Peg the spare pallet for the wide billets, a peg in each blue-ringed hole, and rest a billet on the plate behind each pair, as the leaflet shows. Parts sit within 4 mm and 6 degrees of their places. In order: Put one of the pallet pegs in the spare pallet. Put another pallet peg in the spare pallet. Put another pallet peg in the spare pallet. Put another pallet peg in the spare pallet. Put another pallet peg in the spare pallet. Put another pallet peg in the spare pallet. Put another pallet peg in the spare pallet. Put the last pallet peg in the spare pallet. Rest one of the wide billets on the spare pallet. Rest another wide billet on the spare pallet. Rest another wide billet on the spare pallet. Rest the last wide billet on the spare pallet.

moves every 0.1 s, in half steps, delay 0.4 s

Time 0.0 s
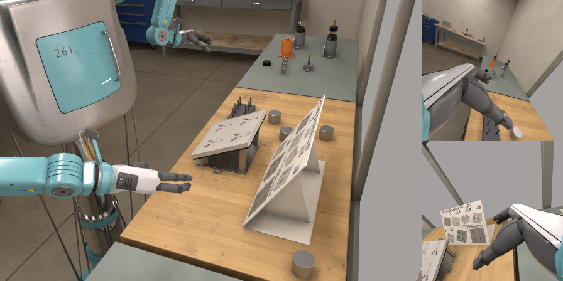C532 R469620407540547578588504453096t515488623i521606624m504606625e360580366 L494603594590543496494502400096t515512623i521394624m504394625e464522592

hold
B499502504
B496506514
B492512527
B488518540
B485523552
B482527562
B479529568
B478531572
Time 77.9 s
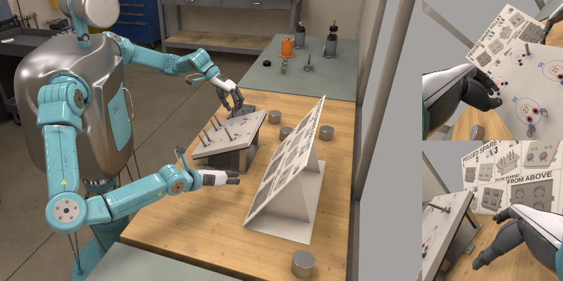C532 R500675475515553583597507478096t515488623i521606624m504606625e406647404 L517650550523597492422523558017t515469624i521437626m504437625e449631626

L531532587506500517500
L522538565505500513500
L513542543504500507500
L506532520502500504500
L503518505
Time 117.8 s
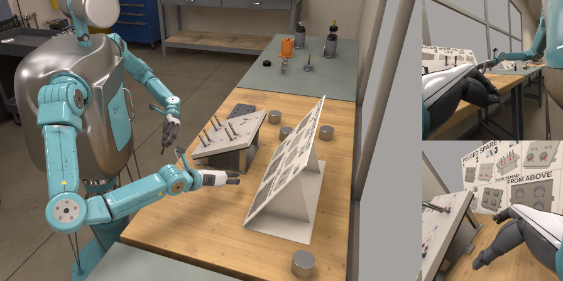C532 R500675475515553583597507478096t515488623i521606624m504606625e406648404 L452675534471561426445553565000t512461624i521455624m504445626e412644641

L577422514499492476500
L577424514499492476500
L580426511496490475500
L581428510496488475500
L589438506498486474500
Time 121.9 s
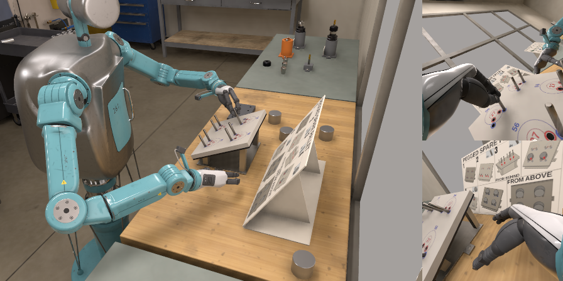C532 R500675475515553583597507478096t515488623i521606624m504606625e406648404 L517649534539562432479578559000t512461624i521455624m504445626e439646624

hold
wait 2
L503506501
L504510500
L506514499
L505512497
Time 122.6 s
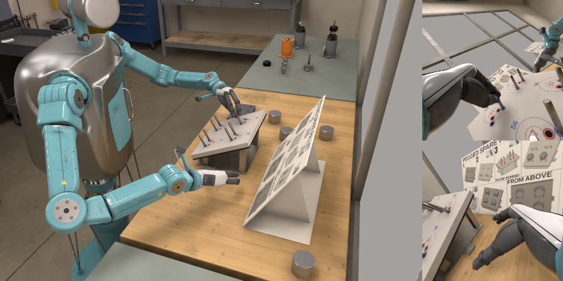C532 R500675475515553583597507478096t515488623i521606624m504606625e406648404 L517650534539562432479578559000t512461624i521455624m504445626e439646624

L504508498
hold
hold
hold
hold
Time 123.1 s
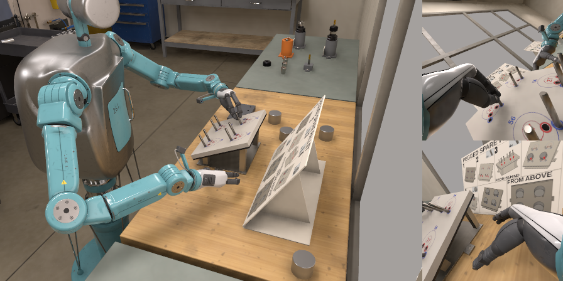C532 R500675475515553583597507478096t515488623i521606624m504606625e406648404 L518652534539562432479578559000t512461624i521455624m504445626e439648622

R484486490504498507500t500502501i500498501m500497500 L499502503t503494499m500504499
R463470481508494516500t500508501i500492501m500492500 L499502507t501498500i500500501m500501500
R440458470514488522500t500511501i500489501m500488500 L499504512t500501500m500499500
R421458464514480522500t500512500i500487500m500488500 L499502516t500500499m500501499
R410464465514478518500t500512500i500489500m500488500 L492492524t500501500i499500500m500500499
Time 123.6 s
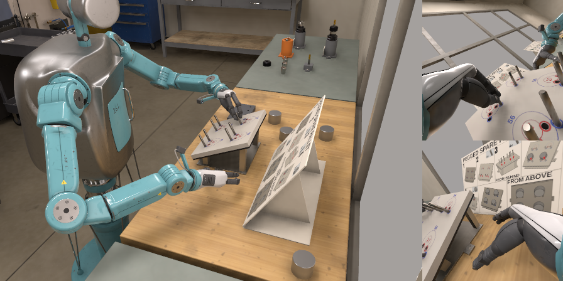C532 R499674474513553584597509479096t515488623i521605624m504606625e406646403 L518653534539562432479578559000t512461624i521455624m504445626e439648622

R409474468511478512500t500512500i500488500m500488500 L486480530t502504500i500492502m500496500
R423484477508482507500t500514500i500488500m500488500 L489478535498500501500t503509500i501486502m500491499
R440492484506486504500t500513500i500488500m500488500 L497482538497498504500i501485501e489484526
R452496489504486503500t500511500i500488500m500488500 L503488537498496505500t502505500
R454498490504488503500t500510500i500488500m500488500 L504488538496494505500t501501500
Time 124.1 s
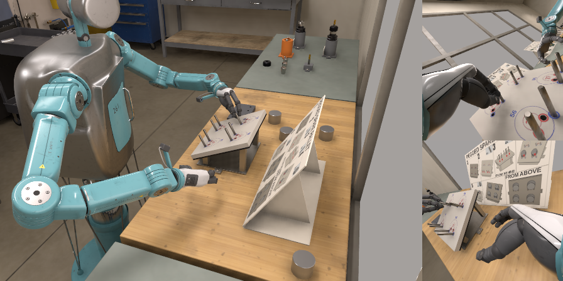C532 R478664466492544589596526496067t515505624i521587626m504588625e398620388 L517651539539563432479578559000t511463624i520452625m504444626e436647625

R446498487504488503500t500509500i500488500m500488500 L507492544496492506500t501501500i500496500m500498500
R422502484504484503500t500509500i500494500m500493500 L521504563495488512500t501506500i500492500m500493500
R402508480502480504500t500508500i500495500m500495500 L537514582490482516500t501512500i500487500m500488500
R392516481502480504500t500503500i500497500m500496500e389544539 L545522592489478517500t500517500i500483500m500484500
R389520485500482504500t500503500m500497500e388548553 L546524591489478517500t500519500i500482500m500483500
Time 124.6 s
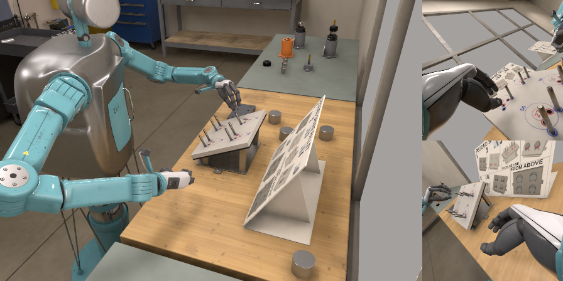C532 R463663463481540590596528508032t515522624i521569626m504570625e388613387 L517648550539562432473578556018t515470624i521437626m504436625e433644631

R390524491501482506500t500505499i500495499m500497499e396552564 L546522591489480517500t500517500i500484500m500484500
R390528496500482509500t500502500i500499500m500499500e405548573 L543522584491480518500
R392530499501484511500i500501500e415536575 L535516568494484514500
R393536501504488512500i500502500e426508562 L524512546496488509500
R396548504506494515500e438488550 L513506525
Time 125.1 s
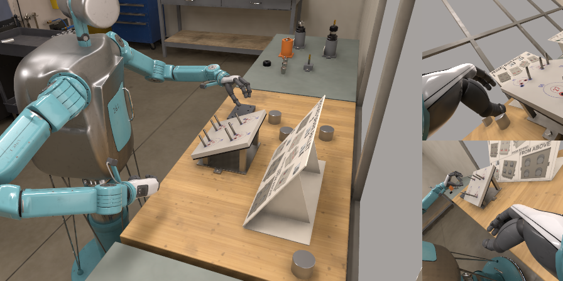C532 R435667459466538586592531523018t515530624i521563625m504563625e360626399 L529653573541562433452577542061t515491624i521415626m504415625e431644632

R405562508509500518500
R429582511512512519500
R457600513511520517500
R487610518509524518500
R510612520506524517500
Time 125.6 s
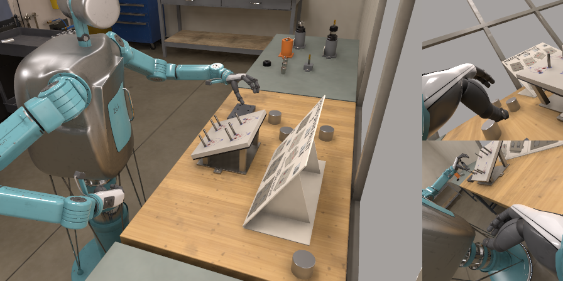C532 R407678460456530585586540530018t515530624i521563625m504563625e341628416 L535655584542563434443575535072t515497624i521410626m504410625e432643632

R523612522504524516500
R528610524501522515500
R531608525498518514500
R532606527495516516500
R530606527493514517500
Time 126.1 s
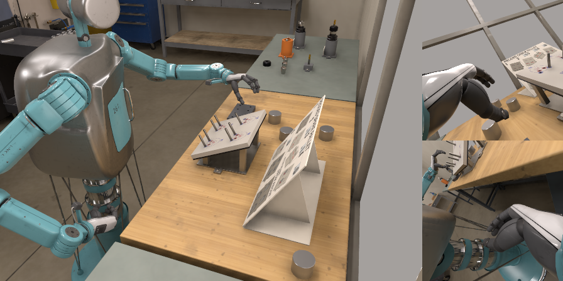C532 R404705465472516595584551517018t515530624i521563625m504563625e343642426 L535655583542563435443574535072t515497624i521410626m504410625e432643632

R527606527489512517500
R526608525487508518500
R525608523483506520500
R523608518480504519500
R516602514478502518500
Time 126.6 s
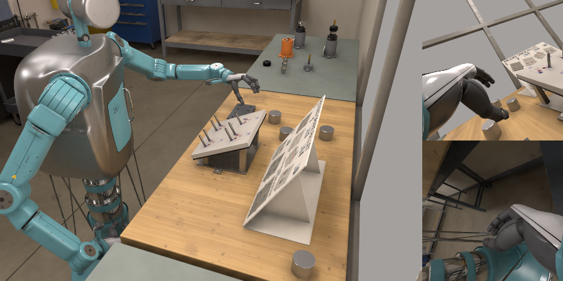C532 R413734472483515597577564503018t515530624i521563625m504563625e356659435 L535655583542563435443574535072t515497624i521410626m504410625e432643632

R506582521480500514500
R498558530487500509500
R490536534
R490520530
R496508518
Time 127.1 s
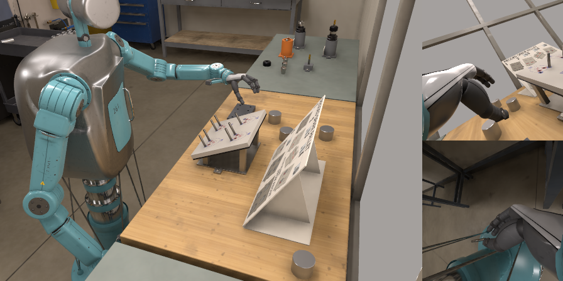C532 R418759477483525595566575492018t515530624i521563625m504563625e371668441 L535655583542563435443574535072t515497624i521410626m504410625e432643632

hold
hold
hold
hold
R498500501499492489500t500497500i500503500m500504500
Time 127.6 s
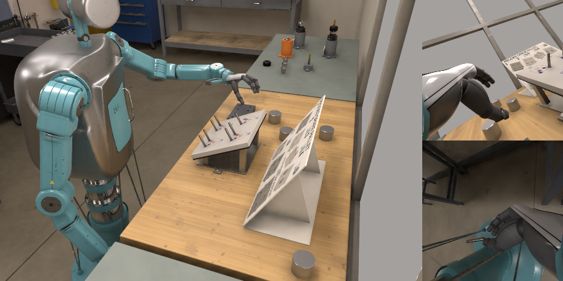C532 R416766484483528594564576489018t515530624i521563625m504563625e377671447 L535655583542563435443575535072t515497624i521410626m504410625e432643632

R499500503499486480500t500496500i500504500
R499498507499484476500m500504500
R498498510498484479500
R497498517500490487500
R499500521500496496500
R500500522
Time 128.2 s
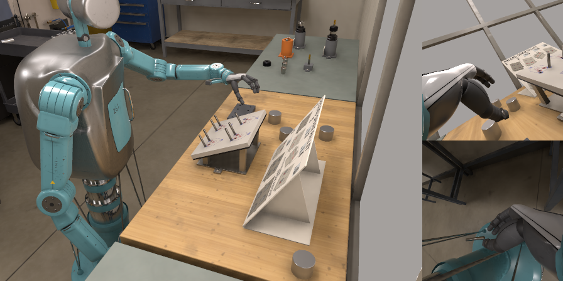C532 R416766484479532592573568494024t515527624i521566625m504567625e377672448 L535655583542563435443575535072t515497624i521410626m504410625e432643632

R499500521
R498500514
R499500507
hold
hold
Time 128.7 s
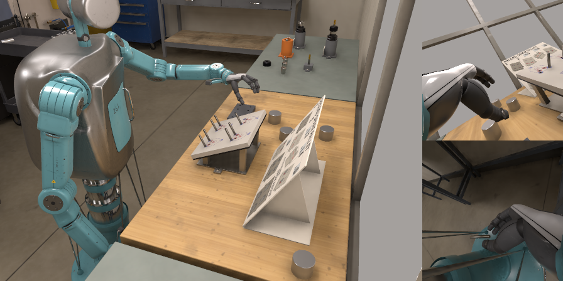C532 R416766489476534591577563497026t515526624i521567625m504567625e377672450 L535655583542563435443575535072t515497624i521410626m504410625e432643632

hold
R499500503
R501500506
hold
R501500502
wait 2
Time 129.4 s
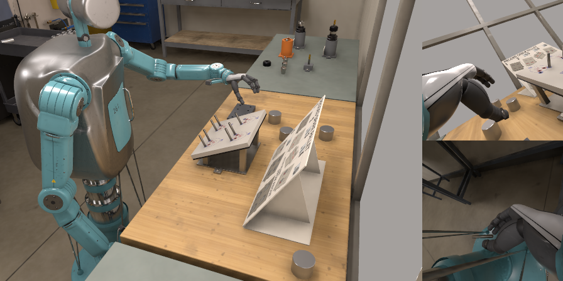C532 R415766490476533591577563497026t515526624i521567625m504567625e377672451 L535655583542563435443575535072t515497624i521410626m504410625e432643632

hold
Rt500506500i500496500m500495500
hold
Ri500496500m500495500
Ri500499500m500499500
Rt501508498i500495499m500497499
Rt500501500i500499500m500499500
Rt500499500i500499500
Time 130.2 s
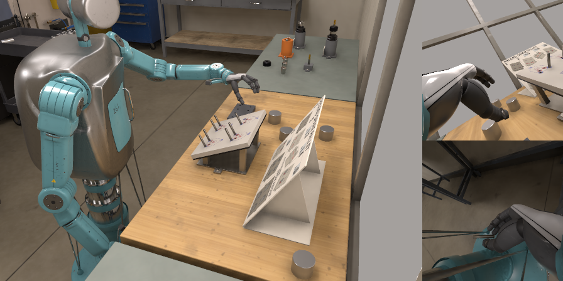C532 R416766491476533591577563497018t515531624i521564625m504563626e377672451 L535655583542563435443575535072t515497624i521410626m504410625e432643632

hold
hold
Rt500504500i500496500m500495500
hold
Ri500496500m500494500
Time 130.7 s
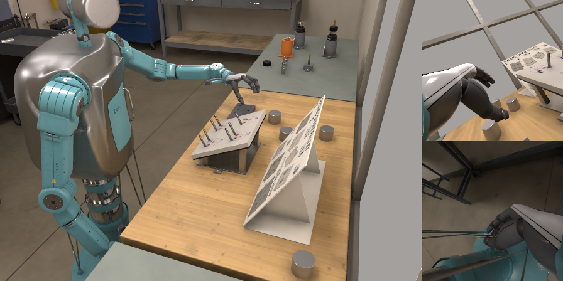C532 R416766491476533591577563497013t515534624i521561625m504561625e377672451 L535655583542563435443575535072t515497624i521410626m504410625e432643632

Rt500504500i500496500m500500499
Rt500499500i500496500m500500499
Ri500496500
Ri500495500
Rt500501500i500499500
Rt500506499i500498499m500498499
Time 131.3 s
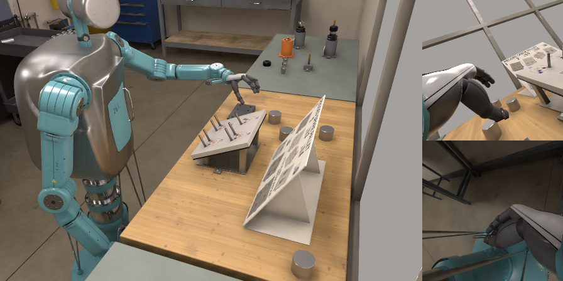C532 R416766491476534591577563497005t515537624i521556625m504558626e377672451 L535655583542563435443575535072t515497624i521410626m504410625e432643632

Rt500505499i500500499
hold
Ri500499500
hold
hold
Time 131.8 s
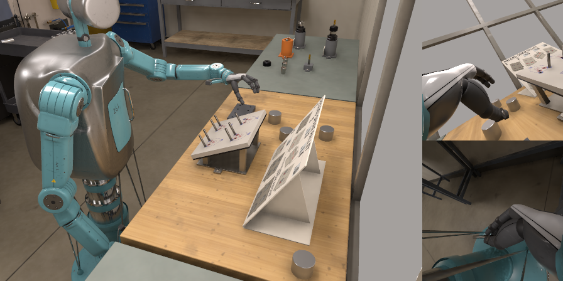C532 R416766491476534591577563497004t515536624i521553625m504559625e377672451 L535655583542563435443575535072t515497624i521410626m504410625e432643632

R498498501t500503499i500498499m500498500
R500496500t500504499
R500492500t500504499
R500490500t500504499
hold
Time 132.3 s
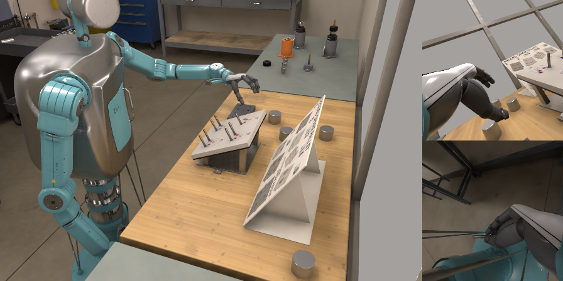C532 R416766491476534591577563497003t516538624i521553625m504558625e376672451 L535655583542563435443575535072t515497624i521410626m504410625e432643632

Rt500501500
Rt499497501i500500501m500499500
Rt500499500i500501500
Rt500503499i499499499m500498499
hold
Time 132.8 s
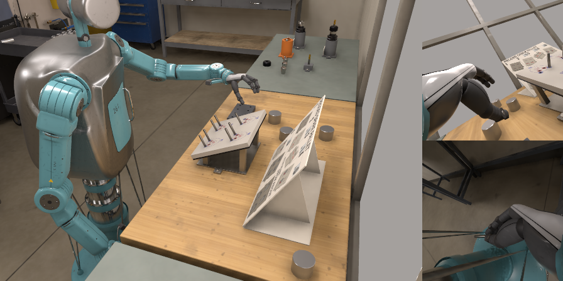C532 R416764491476534591577563497000t516540624i521552624m504558626e374671450 L535655583542563435443575535072t515497624i521410626m504410625e432643632

hold
R501494502i500499500
R501490502t500501499i501500500
R501488502
R499486503t500501500
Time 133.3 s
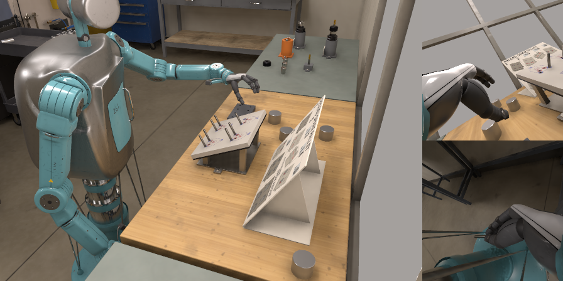C532 R416764491476534591577563497000t516540624i521552624m504558625e374671450 L535655583542563435443575535072t515497624i521410626m504410625e432643632

R499486503i500499500
R500488500t500502500m500499500
hold
R500498500
hold
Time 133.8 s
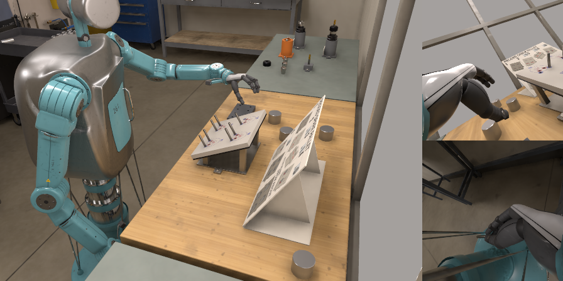C532 R416761491476534591577564497000t516540623i522552624m504557625e371670450 L535655583542563435443575535072t515497624i521410626m504410625e432643632

hold
hold
R503498501496496493500
R505494502491490487500e495494487
R507492505488486481500e493492477
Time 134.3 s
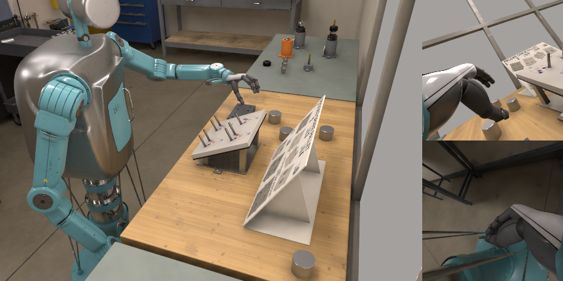C532 R416760491476534591577563497000t516540624i521552625m504557625e370670449 L535655583542563435443575535072t515497624i521410626m504410625e432643632

R508490507486482478500
R509490509487482475500
R509490509489480474500
R507490510491480473500
R505492509491480473500
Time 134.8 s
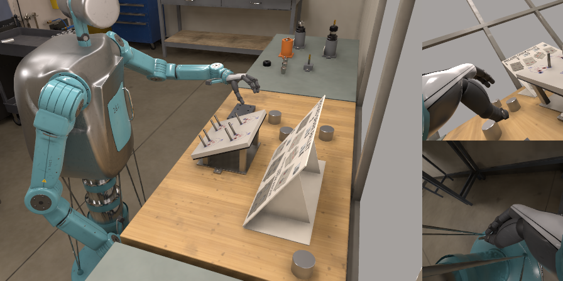C532 R417759492473542587584555499000t516540624i521552625m504557625e369669447 L535655583542563435443575535072t515497624i521410626m504410625e432643632

R505492509491480473500
R505492511491480473500
R504492512493476477500
R503492510493474481500
R503494505496482488500
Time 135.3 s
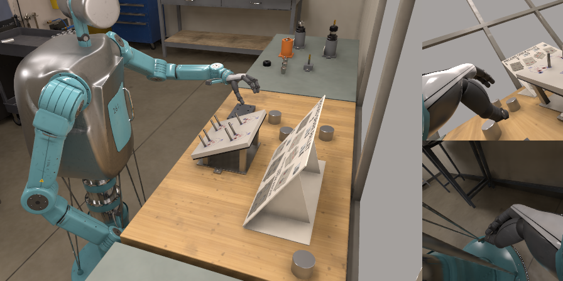C532 R419757494470559575594532512000t516540624i521552625m504557625e366668446 L535655583542563435443575535072t515497624i521410626m504410625e432643632

R501498502
R500500500500500500500
hold
Rt500503499
hold
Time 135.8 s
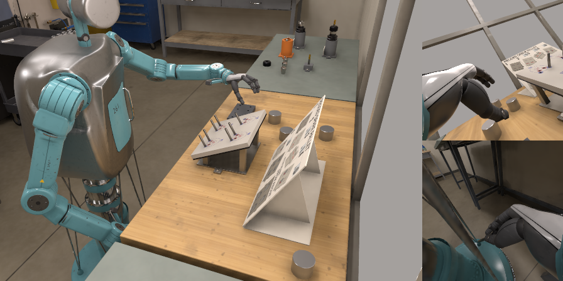C532 R419756496467567567594519527000t516540624i521552625m504557625e366668445 L535655583542563435443575535072t515497624i521410626m504410625e432643632

R501500502500498500500
R502496504496488493500
R502494508493478486500
R503492510491474482500
R501492511493472481500
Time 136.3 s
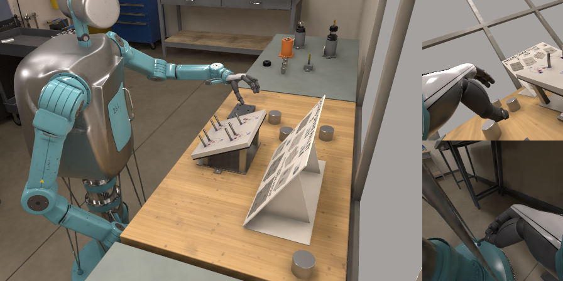C532 R419756496467567566594519527000t516540624i521552625m504557625e367668445 L535655583542563435443575535072t515497624i521410626m504410625e432643632

R501492511493472481500
R499494512491472482500
R497494513490472480500
R497494511492472480500t499503499i499498500
R495492512492472480500
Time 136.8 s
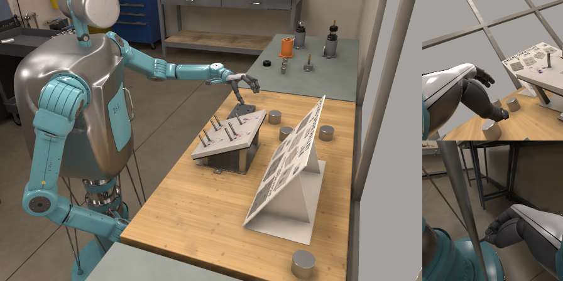C532 R420755497465576555589509545000t516540624i521552625m504557625e368668444 L535655583542563435443575535072t515497624i521410626m504410625e432643632

R495492512490472480500
R493494513490474480500t500504499i500498499m500498499
R493496513490476480500
R492496511487476480500
R491496509488476481500
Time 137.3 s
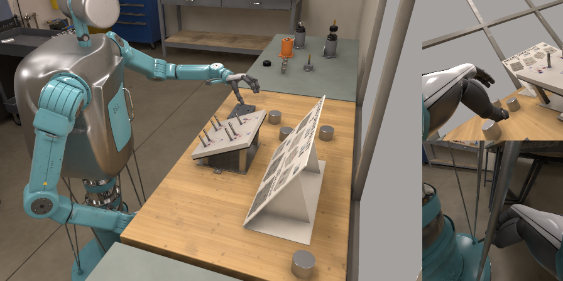C532 R419753500468587537574499568000t515540624i521552625m504557626e369667441 L535655583542563435443575535072t515497624i521410626m504410625e432643632

R494498505494486488500
R496502505
R496506502
R498508501
hold
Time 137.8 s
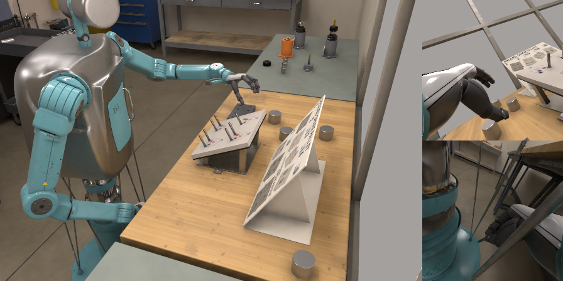C532 R417753502477595522558495581000t515541624i521552625m504557625e368667440 L535655583542563435443575535072t515497624i521410626m504410625e432643632

hold
hold
R500498500
R502494499
R506484495t500503499
R508478494
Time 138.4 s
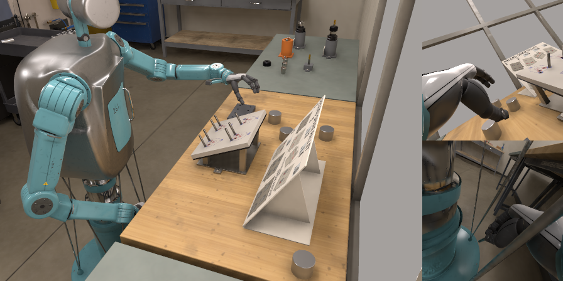C532 R417754502477595522558495581000t515541624i521552625m504557625e368667441 L535655583542563435443575535072t515497624i521410626m504410625e432643632

R507486496
hold
hold
hold
R500498500
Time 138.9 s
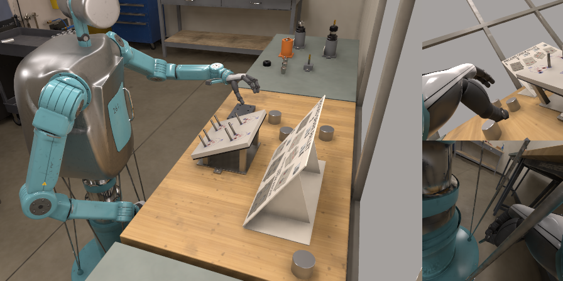C532 R418750501477595522558495581000t515541624i521552625m504557625e368666439 L535655583542563435443575535072t515497624i521410626m504410625e432643632

hold
hold
hold
R502486490497494495500
R504468478493490486500
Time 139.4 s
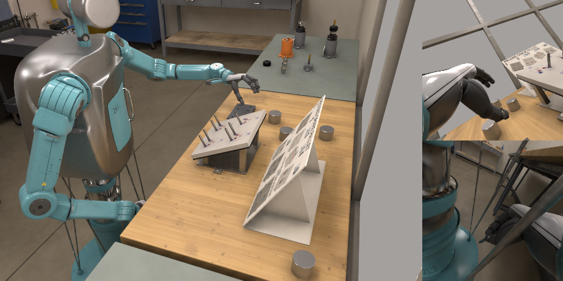C532 R419750501477595523558495581000t515541624i521552625m504557625e368666439 L535655583542563435443575535072t515497624i521410626m504410625e432643632

R508450462491486478500m501499500
R510438454488484472500
R512434449487482471500
R513432451487482471500
R513424455489480470500e483456448
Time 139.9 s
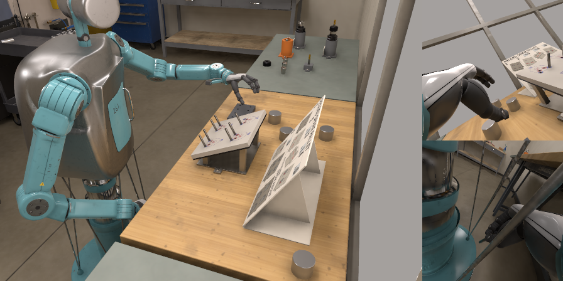C532 R419746498483597518554494584000t515541624i521552625m504557625e365663434 L535655583542563435443575535072t515497624i521410626m504410625e432643632

R518416464493478472500e492456446
R524410485501476479500e516468447
R531406511510474488500e539484453
R533408535517476498500e556504469
R534412552523478506500e568522488
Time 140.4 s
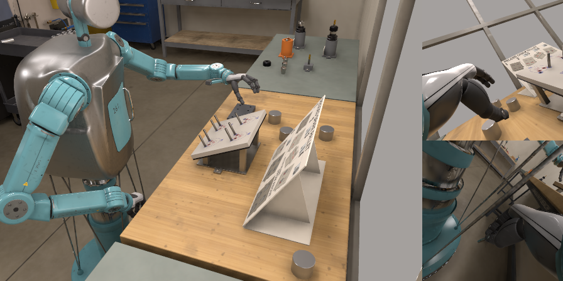C532 R423729486505600507539492592000t515541624i521552625m505558626e360654423 L535655583542563435443575535072t515497624i521410626m504410625e432643632

R535416560525478510500e575534502
R534416561526478511500e579538514
R535418560526480511500
R536418562523482511500
R542418560519486511500t501503499
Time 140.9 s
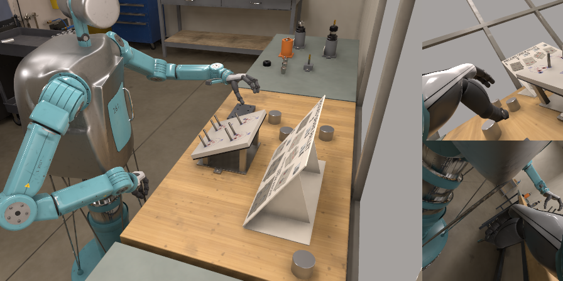C532 R432703492510597521516478596000t515541624i521552625m505558626e374654413 L535655583542563435443575535072t515497624i521410626m504410625e432643632

R547418557513494509500
R554420553506504508500
R561422550501514506500t500503499
R567424547493522504500e592512565
R572426544488528504500e597502572
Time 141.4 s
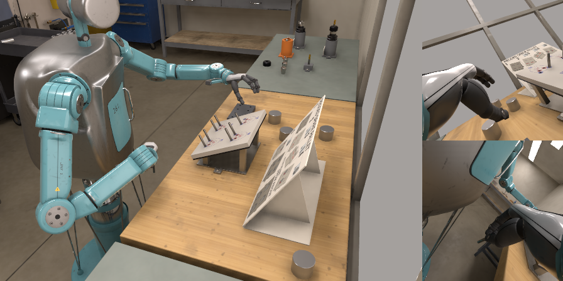C532 R441681509496591540503460592000t516541624i521552625m505558626e397664422 L535655583542563435443574535072t515497624i521410626m504410625e432643632

R574426543486530503500e605490574
R573426541484530504500e608474575
R571426542484530504500e607458573
R571426542486532503500e611432551
R571426542486532503500e617406530
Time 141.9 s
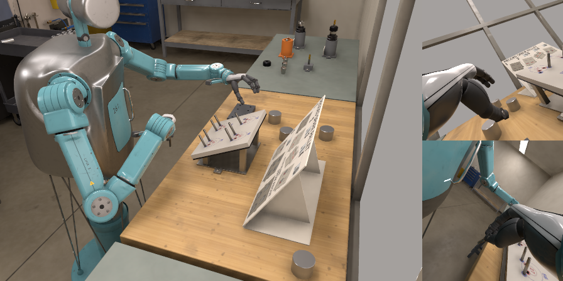C532 R459660521498593536521465591000t516541624i521552625m505558626e424665439 L535655583542563435443574535072t515497624i521410626m504410625e432643632

R573426541486530503500e612388521
R575432540485530501500e596378521
R573440541485532497500e575380524
R568456537488534490500e549408534
R562474533489532483500
